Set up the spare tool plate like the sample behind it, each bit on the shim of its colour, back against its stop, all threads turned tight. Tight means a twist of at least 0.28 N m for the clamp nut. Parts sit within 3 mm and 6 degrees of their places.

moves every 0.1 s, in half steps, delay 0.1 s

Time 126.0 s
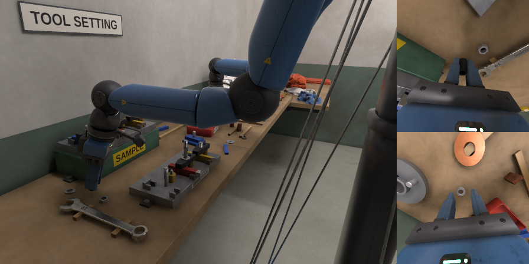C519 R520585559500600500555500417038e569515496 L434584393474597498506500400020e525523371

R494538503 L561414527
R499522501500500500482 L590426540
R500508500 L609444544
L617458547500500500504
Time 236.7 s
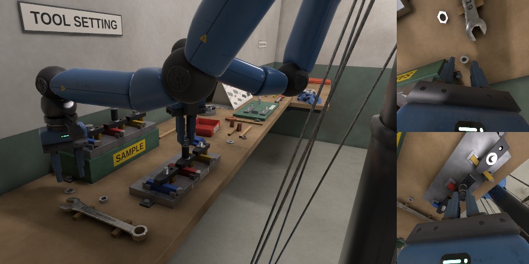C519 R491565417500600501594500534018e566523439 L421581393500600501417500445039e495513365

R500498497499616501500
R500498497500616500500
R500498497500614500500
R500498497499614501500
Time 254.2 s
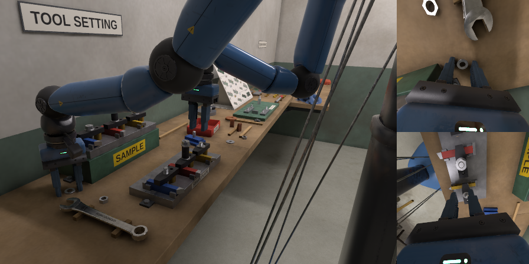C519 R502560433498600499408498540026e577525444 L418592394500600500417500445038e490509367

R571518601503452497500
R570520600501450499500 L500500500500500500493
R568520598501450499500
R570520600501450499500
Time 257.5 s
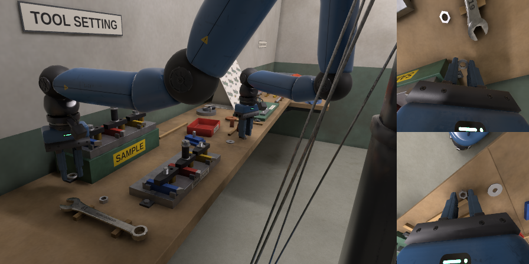C519 R548590499500600499421500438026e595524434 L423578394499600500417499445025e496513365

R500510500 L616454501
L624468501
L627478501
R500498500500500500492 L626484500
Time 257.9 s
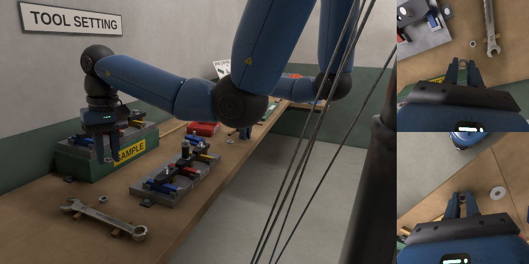C519 R548592499500600500422500438018e594524434 L448569394499600501417499445025e517522359

L622492501
L613498501
L592510502
L568520501
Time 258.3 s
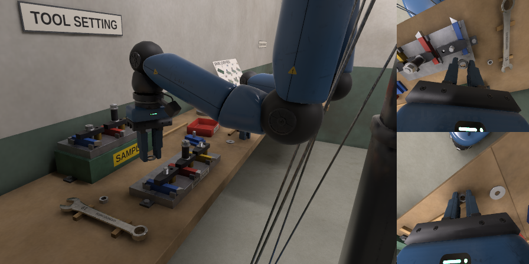C519 R548592499500600500422500438018e594524434 L473567394499600500417500445025e536525350

L537526500
L513522502
L501514501
hold
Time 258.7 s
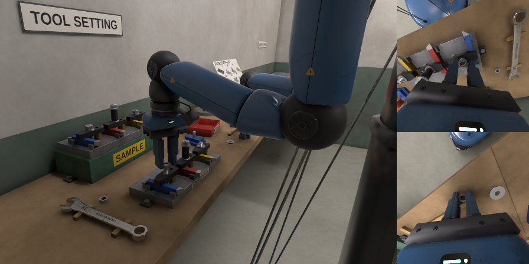C519 R548592499500600500422500438018e594524434 L480572394500600501417500445025e543525346

hold
R501500499
hold
hold
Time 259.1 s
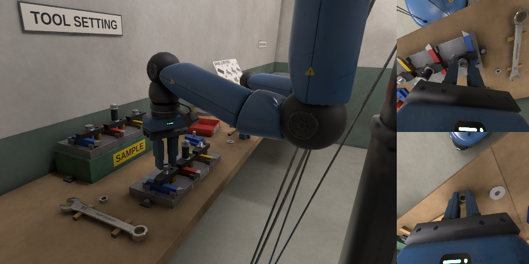C519 R548592499500600500422500438018e594524434 L480572394500600501417500445025e543525345

hold
R500486500
R500472500
R499462499500496500500
R496454493500488500500
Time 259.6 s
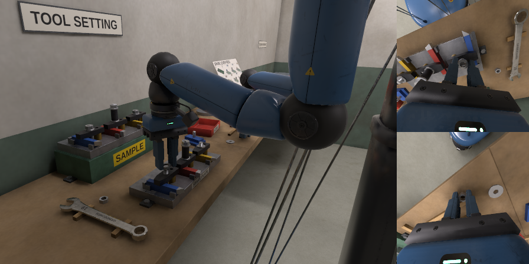C519 R548589499500600500422500438018e595524434 L480572394500600501417500445025e543525345

R485444479500468500500
R472440466500444500500
R465448456500426500500
R462462450500414500500
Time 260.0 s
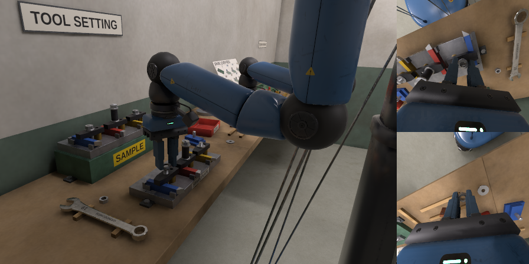C519 R545577494500600500439500421018e597524434 L480572394500600501417500445025e543525345

R462476450499410501500
R464484452499410501500
R465488453500410500500
R467490454500410500500
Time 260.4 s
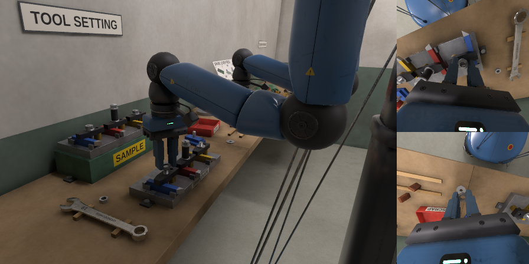C519 R537571484500600500502500400018e600524435 L480572394500600501417500445025e543525346

R466492457497410500500
R466494457497410500500
R466494457500410500500
R466492457500410500500
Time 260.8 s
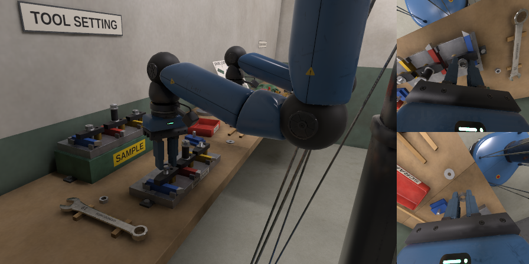C519 R529569474500600500565500424018e599524439 L480572394500600501417500445025e543525346

R468492459499410501500
R468494459499408501500
R468494456500408500500
R468494456500410500500
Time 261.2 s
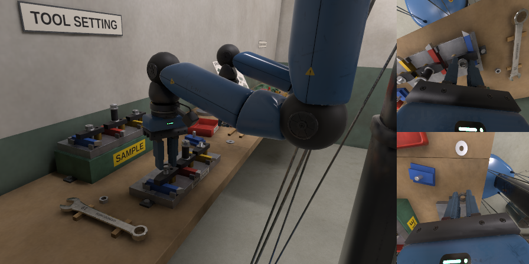C519 R522568465500600500599500483018e597525442 L480572394500600501417500445025e543525345

R465494456499410501500
R464494454499410501500
R464494452500410500500
R462496450500410500500
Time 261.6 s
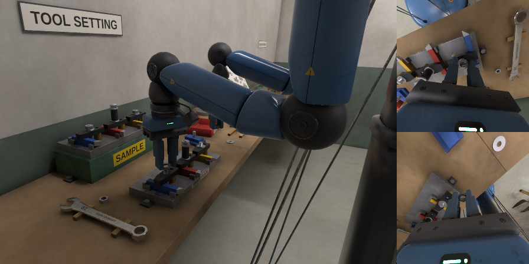C519 R514566455500600500586500550018e592525445 L480572394500600501417500445025e543525345

R461502449500414500500
R462506450500422500500
R468512459497438500500
R476520470497454500500
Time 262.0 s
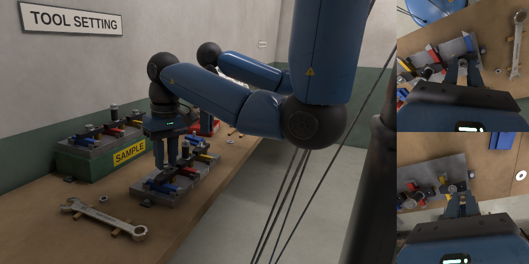C519 R506567444500600501539499592018e584525445 L480572394500600501417500445025e543525345

R487522481499474501500
R496518493
R501510499500498500500
R501504501
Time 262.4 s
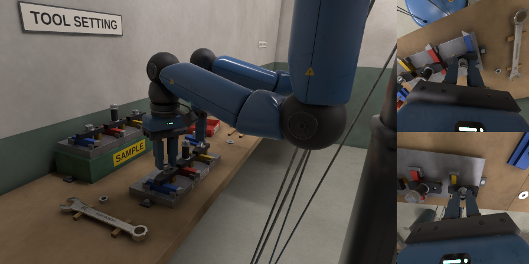C519 R502571439500600500517500599018e581525445 L480572394500600501417500445025e543525345

hold
hold
hold
hold
L500502500
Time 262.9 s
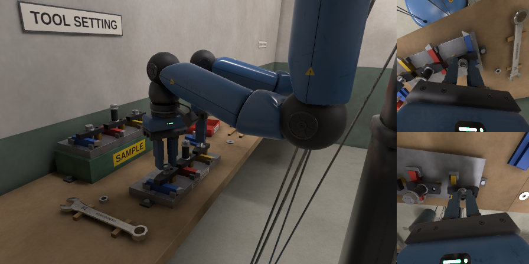C519 R502572439500600500517500599018e581525445 L480572394500600501417500445025e543525345

L501504501
L501508501
L500510500
L500510500
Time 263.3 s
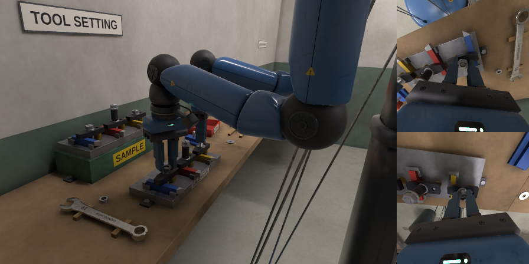C519 R502572439500600500517500599018e581525445 L480574394500600501417500445025e543525345

L500512500
L500512500
L500510500
L501508499
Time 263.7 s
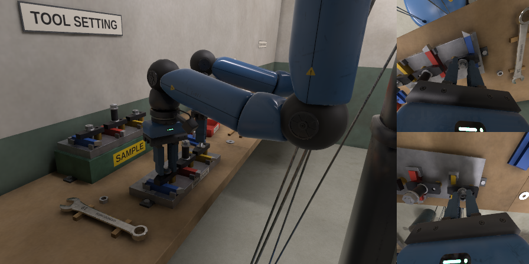C519 R502572439500600500517500599018e581525445 L480576394500600501417500445025e543525345

L501506499
L500502500
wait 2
L500502500499500499510
L500502500499500499509
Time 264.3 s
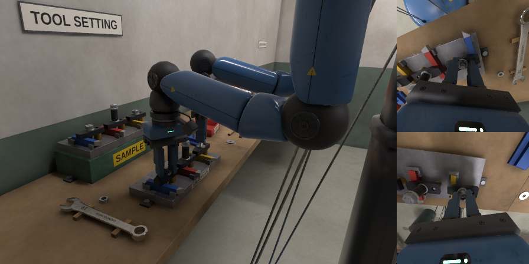C519 R502572439500600500517500599018e581525445 L480577394500600501417500445025e544525345

L500502500500500500500
hold
hold
hold
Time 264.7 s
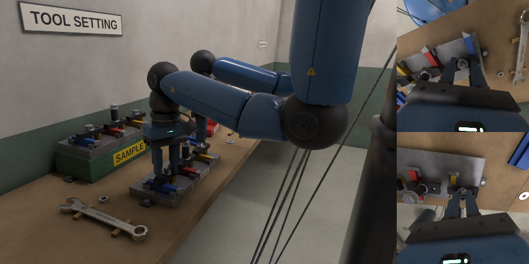C519 R502572439500600500517500599018e581525445 L480577394500600500417500445034e543525345

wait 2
L500488500
L500474500500498500500
L496458499500494500500
L489450497500484500494
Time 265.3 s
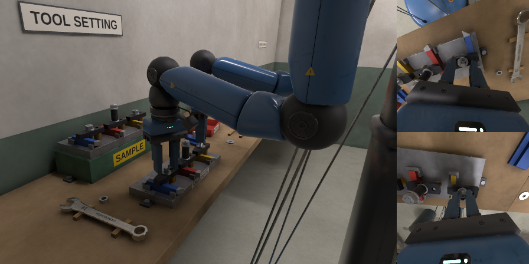C519 R502572439500600500517500599018e581525445 L480573394500600500417500444034e543525345

L470464490500464500500
L453486484500444500500
L444504480500428500500
L441512480500420500500
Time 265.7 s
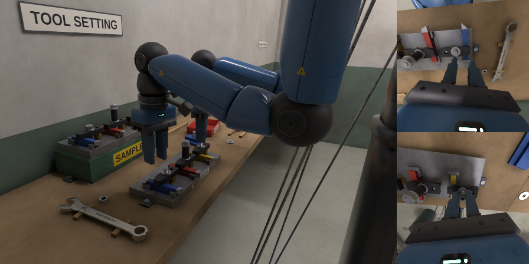C519 R502572439500600500517500599018e581525445 L473567392500600501440500420028e539525348

L442516481500418500500
L446518483500416500500
L446518483500416500500
L445518481499418501500
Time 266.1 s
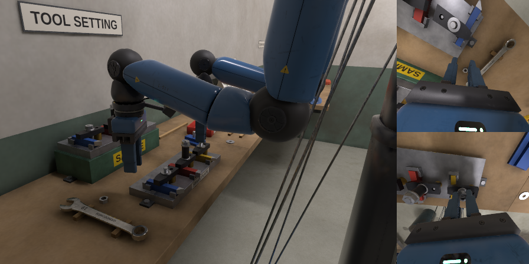C519 R502572439500600500517500599018e581525445 L460571387500600501499501400028e532525352

L448520481499424501500
L451522484500434500500
L461524485500452500500
L470524490500468500500
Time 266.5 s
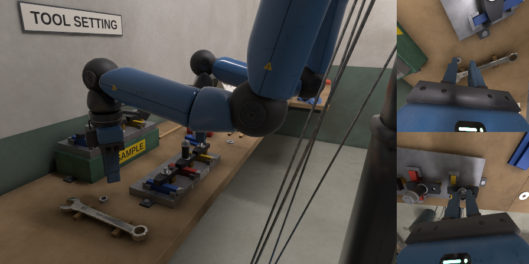C519 R502572439500600500517500599018e581525445 L449576384500600500550500414028e524524355

L484522496501482501500
L496516499
L501508499499500501500
hold
